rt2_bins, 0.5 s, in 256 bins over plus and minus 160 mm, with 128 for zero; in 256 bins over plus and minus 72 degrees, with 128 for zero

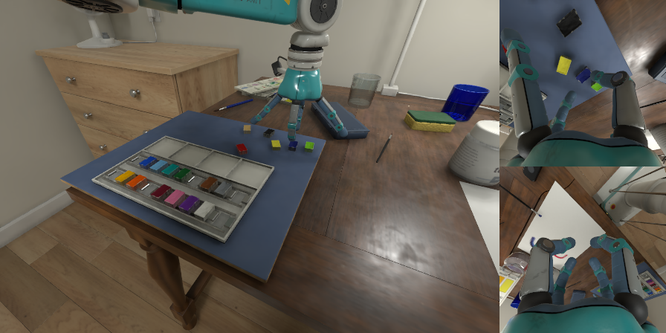R 336 -271 209, 0 1 -100, 0 100 1, 34, tips 0 -24 123, 24 0 123, 0 24 123, -24 0 123. L 562 159 54, 1 0 -100, 99 16 1, 34, tips 0 24 124, 92 0 112, 0 -23 123, -96 0 109. Base. Head 29 37. Camera 153 42 266, 70 39 -60, 48 -87 0

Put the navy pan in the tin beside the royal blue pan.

0 128 128 128 128 128 128 187 128 128 128 128 128 128 128 128 128 128 128 128 128 128 104 128 128 129 206 128 123 127 128 128 128 128 131 128 128 128 128 128 128 128 128 128
